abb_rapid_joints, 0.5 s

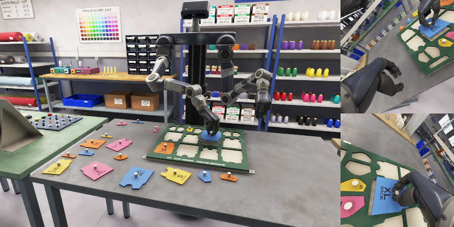R joints -7 60 -72 55 56 -48 -5, 531 173 62, 4 -1 -100, 46 89 1, 4, tips 15 36 124, 24 54 125, 7 57 126, -10 42 58, -22 41 53. L joints 90 12 -37 115 36 -97 -39, 342 421 118, 0 0 -100, -100 0 0, 21, tips 15 -28 125, 23 -65 125, 6 -65 125, -10 -41 66, -21 -39 60. Torso joints 666. Base. Camera 1535 224 513, -91 -25 -33, -26 97 -1
T_ROB_R: MoveAbsJ [-6.9,59.9,-72.4,55.0,56.4,-47.9,-5.1], vmax, fine, tool0;
T_ROB_R: g_MoveTo 4.0;
T_ROB_R: Set_thumb [14.8,36.4,124.4];
T_ROB_R: Set_index [23.7,54.3,125.2];
T_ROB_R: Set_middle [6.9,56.7,125.7];
T_ROB_R: Set_ring [-10.4,41.9,57.9];
T_ROB_R: Set_little [-21.7,40.9,52.5];
T_ROB_L: MoveAbsJ [89.9,12.3,-36.8,114.9,35.9,-97.0,-38.6], vmax, fine, tool0;
T_ROB_L: g_MoveTo 21.5;
T_ROB_L: Set_thumb [15.0,-28.3,124.5];
T_ROB_L: Set_index [23.4,-64.9,125.0];
T_ROB_L: Set_middle [5.8,-64.7,125.4];
T_ROB_L: Set_ring [-9.6,-40.6,65.8];
T_ROB_L: Set_little [-21.3,-39.2,59.5];
Set_torso [666.2];
Set_base [0.0,0.0,0.0];

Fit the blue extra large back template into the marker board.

T_ROB_R: MoveAbsJ [-6.7,59.5,-72.5,55.1,56.0,-47.5,-5.0], vmax, fine, tool0;
T_ROB_R: g_MoveTo 0.0;
T_ROB_R: Set_thumb [14.6,43.4,122.4];
T_ROB_R: Set_index [23.4,52.4,124.4];
T_ROB_R: Set_middle [6.5,51.6,123.5];
T_ROB_R: Set_ring [-9.7,41.3,58.6];
T_ROB_R: Set_little [-21.1,40.5,52.8];
T_ROB_L: MoveAbsJ [89.9,12.4,-36.8,114.9,35.9,-97.0,-38.6], vmax, fine, tool0;
T_ROB_L: g_MoveTo 20.9;
T_ROB_L: Set_thumb [15.0,-28.8,124.0];
T_ROB_L: Set_index [23.4,-64.1,125.0];
T_ROB_L: Set_middle [5.8,-64.1,125.0];
T_ROB_L: Set_ring [-9.6,-40.6,65.6];
T_ROB_L: Set_little [-20.8,-39.1,59.2];
Set_base [0.0,-0.1,0.0];
